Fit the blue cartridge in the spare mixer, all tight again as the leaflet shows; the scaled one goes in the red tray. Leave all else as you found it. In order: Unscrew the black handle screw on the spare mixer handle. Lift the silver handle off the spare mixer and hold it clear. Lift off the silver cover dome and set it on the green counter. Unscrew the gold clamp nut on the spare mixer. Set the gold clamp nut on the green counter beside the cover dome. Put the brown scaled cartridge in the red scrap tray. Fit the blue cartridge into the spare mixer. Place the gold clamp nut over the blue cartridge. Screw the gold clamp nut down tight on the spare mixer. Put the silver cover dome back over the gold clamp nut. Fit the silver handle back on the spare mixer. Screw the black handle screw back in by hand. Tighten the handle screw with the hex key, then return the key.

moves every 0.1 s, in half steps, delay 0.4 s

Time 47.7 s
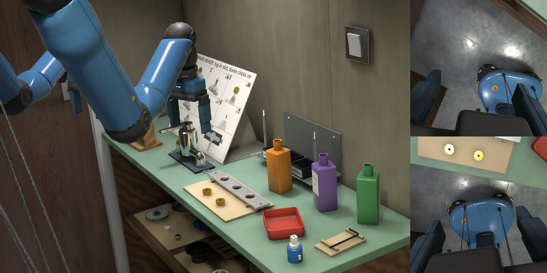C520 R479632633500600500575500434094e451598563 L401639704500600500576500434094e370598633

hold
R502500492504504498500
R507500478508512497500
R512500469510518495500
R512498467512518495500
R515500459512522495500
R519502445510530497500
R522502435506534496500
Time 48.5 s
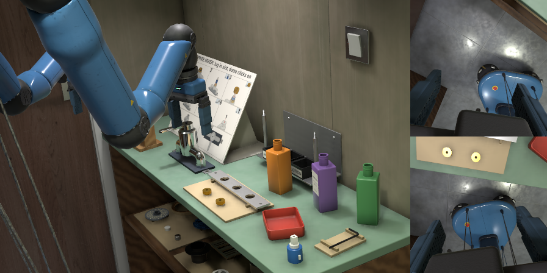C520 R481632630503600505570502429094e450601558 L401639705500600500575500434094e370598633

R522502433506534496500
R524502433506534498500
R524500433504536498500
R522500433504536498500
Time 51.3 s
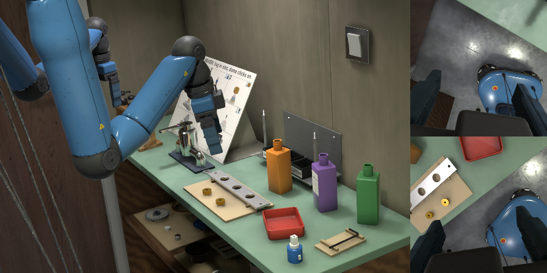C520 R496633613518598510496511401094e435610553 L414639736500600500569500428094e377598665

B537538479
L500498498 B537538479
B536537480
B535535481
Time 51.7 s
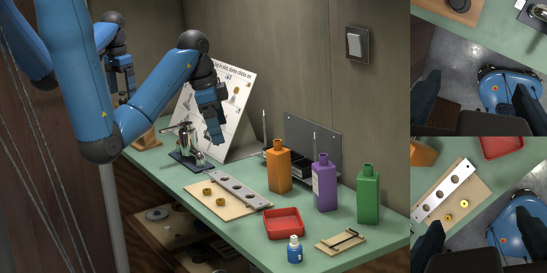C520 R498633626518598509490511401094e434610572 L424639754500600500565500424094e383598688

B533533482
B530531483
B527529484
B525526486
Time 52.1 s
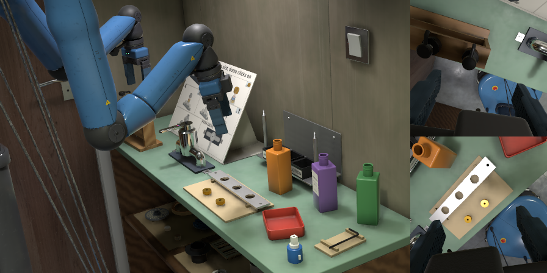C520 R502633644519598508483511402094e435610592 L437639776500600500559500420094e391598710

B522523488
B518519490
B514515491
B510510494
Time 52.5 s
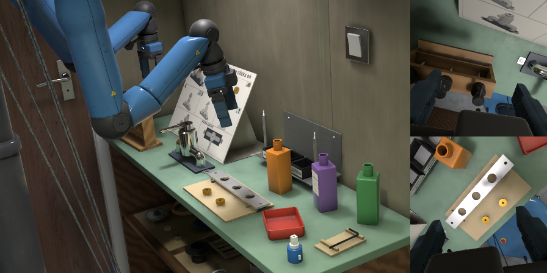C520 R506633655519598507479511403094e436610607 L447639790500600500556500417094e398598727

B506506497
hold
hold
hold
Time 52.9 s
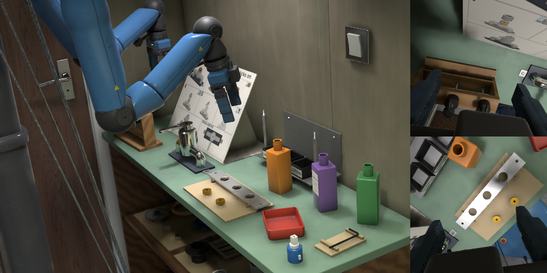C520 R508633660519598506477511403094e437610615 L451639797500600500554500416094e402598736

hold
hold
hold
R500506500 L500506500
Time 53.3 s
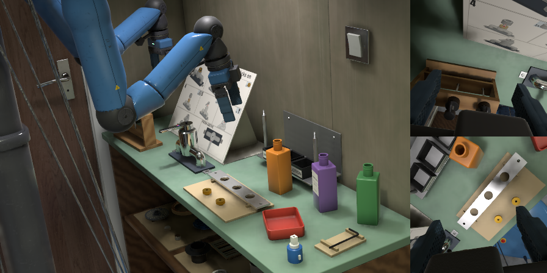C520 R508633660519598507476511403094e437610615 L452639796500600500554500416094e402598737

R500518498e500518500 L500518498e500518500
R498532498e502536502 L500530498e500536500
R500534500e502540502 L500534500e500540502
R502524502e502528502 L500526502e500528502
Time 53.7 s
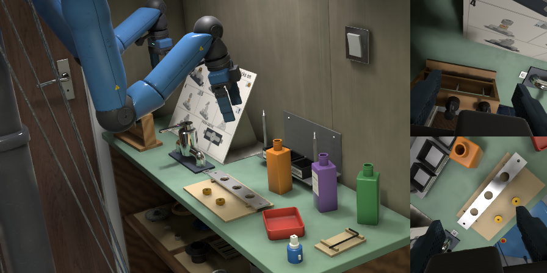C520 R508633660519598507477511403094e437610615 L452639797500600500554500416094e402599737

R500512502e500512500
R498502500
hold
hold
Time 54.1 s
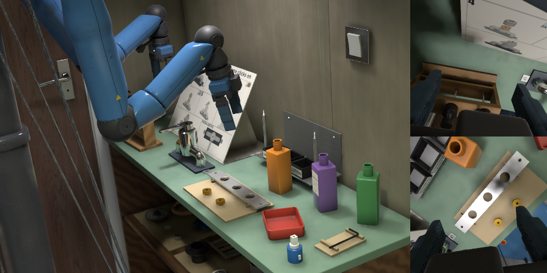C520 R508640660519598507476511403094e437618615 L452646797500600500554500416094e402606737

hold
R482502537500492500495 L478490473508504495500
R461504574500484500489 L455478447515506489500
R450502587500480502500 L444474434517506487500
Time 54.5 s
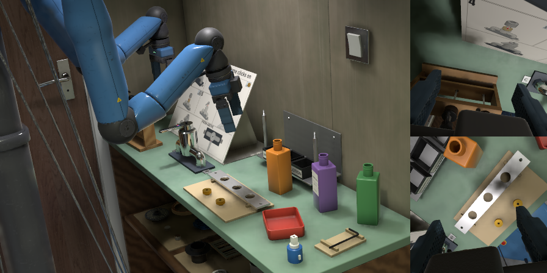C520 R507640660519598507477511403094e437618615 L452646797500600500554500416094e402606737

R448502587500480502485 L444472434517508487500
R451504585500480504500 L444474436517508487500
R452504587500480504494 L450476441517506489500
R454504587500480506500 L470486462510504493500
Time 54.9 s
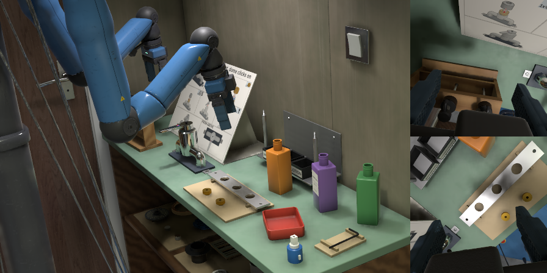C520 R501641673518598508486511402083e438618618 L444643788507599509551504414094e392613725

R452504587498480506495 L491496487
R452504587498482508500
R452504587496482508495
R453504583494480508500 L500500500
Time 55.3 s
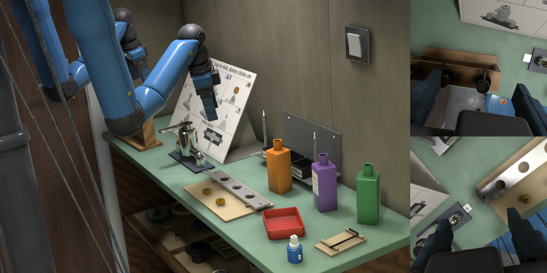C520 R491642692514599510501510400072e441616626 L434638776516597520547510412094e379617710

R453506579494480508500
R455510573493480510500
R460516566491480509500
R466522556492482505500
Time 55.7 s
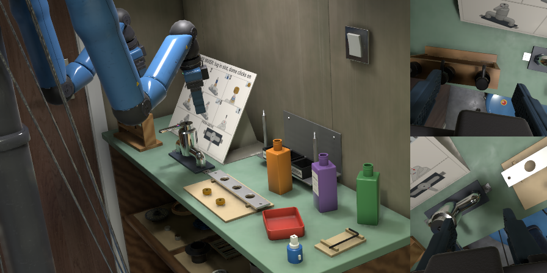C520 R480643713507600506517505401062e444613639 L434638776516597519547510412094e379618710

R473526548494482504497
R484516529
hold
hold
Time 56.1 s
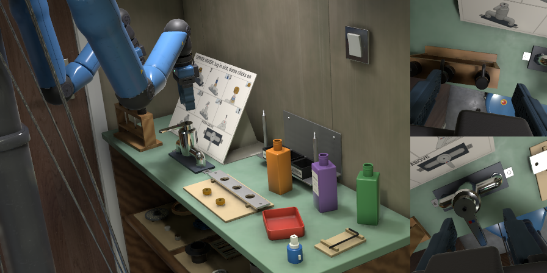C520 R471647727501600500530500405062e445607652 L434638776516597519547510412094e379617710

hold
hold
hold
hold
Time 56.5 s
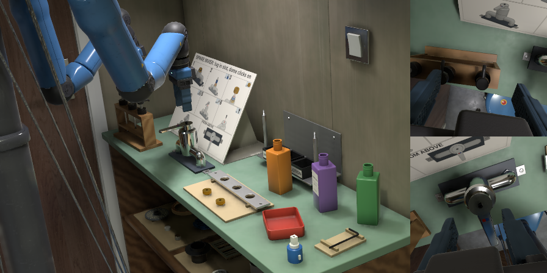C520 R470649730501600500533499406059e445605655 L434638776516597519547510412094e379618710

R500508500500500502489
R500516500500500502478
R502520500
R502520500502500500466
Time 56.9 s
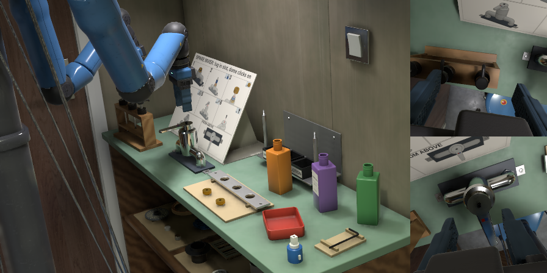C520 R470649730500600500533500406059e445605655 L434638776516597519547510412094e379618710

R502518498
R500518498500500500468
R500518500
R500518500500500500496
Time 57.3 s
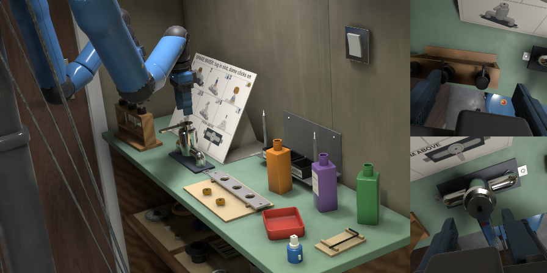C520 R471653729499600500533500406041e445606655 L434638776516597519547510412094e379617710

R500516500
R500514500
R500512500
R500512500
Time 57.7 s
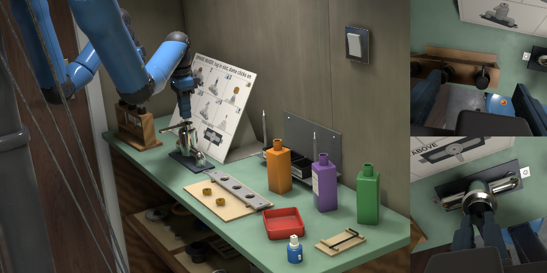C520 R471657729499600500533500406015e445606654 L434638776516597519547510412094e379617710

R500514500
R500512500
R500506500
hold
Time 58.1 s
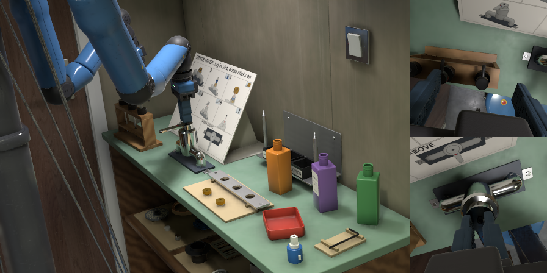C520 R471660729499600500533500406015e445606654 L434638776516597519547510412094e379618710

hold
R500502500
R500500500500500500485
R500498500
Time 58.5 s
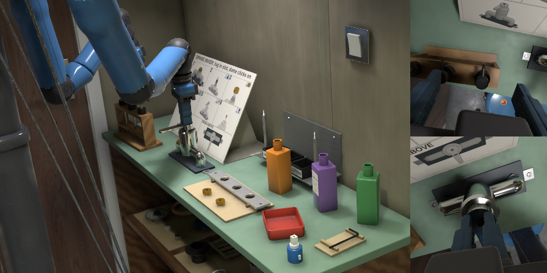C520 R471661729500600500533500406015e445606654 L434638776516597519547510412094e379617710

hold
hold
R500498502502492500500
R500498502502456500500
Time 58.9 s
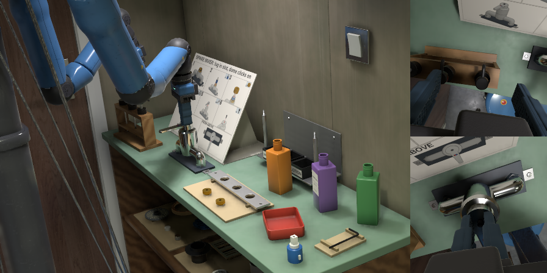C520 R471661729500600500533500406009e445606654 L434638776516597519547510412094e379618710

R500498502500420500500
R500498502500404500500
R500498502500398500500
R500498502502398500500
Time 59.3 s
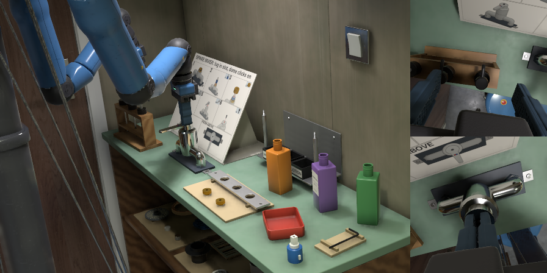C520 R471661729500600500546500411007e445606653 L434638776516597519547510412094e379618710

R500498502502400500500
R500498502502400500500
R500500502500400500500
R500500502500400500500
